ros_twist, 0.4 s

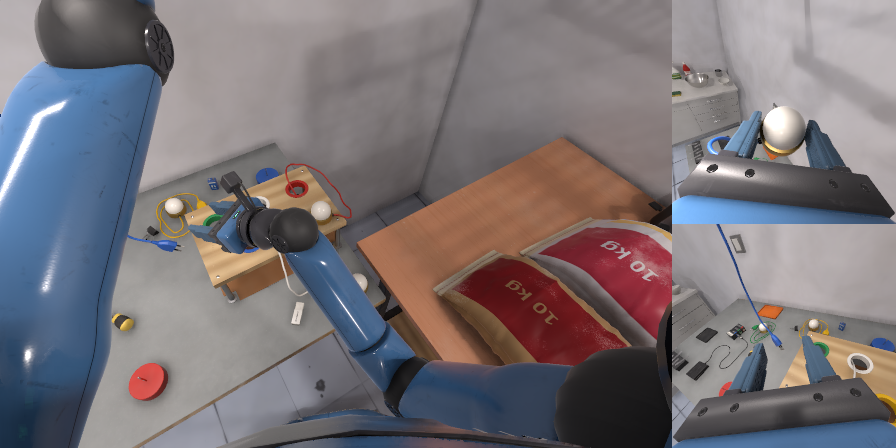R 506 184 1215, 51 76 -41, 83 -56 0, 50. L 590 327 1810, 28 90 -34, 96 -29 1, 61. Base. Head -8 55. Camera 103 -10 1733, 57 -8 -82, -14 -99 0

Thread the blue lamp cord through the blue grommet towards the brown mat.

right_twist: {linear: {x: 0.000, y: 0.000, z: 0.000}, angular: {x: 0.00, y: 0.00, z: 0.00}}
right_gripper: {position: 0.050}
left_twist: {linear: {x: 0.000, y: 0.000, z: 0.000}, angular: {x: 0.00, y: 0.00, z: 0.00}}
left_gripper: {position: 0.051}
cmd_vel: {linear: {x: 0.000, y: 0.000}, angular: {z: 0.000}}
head: {pan: 0.00, tilt: 0.00}
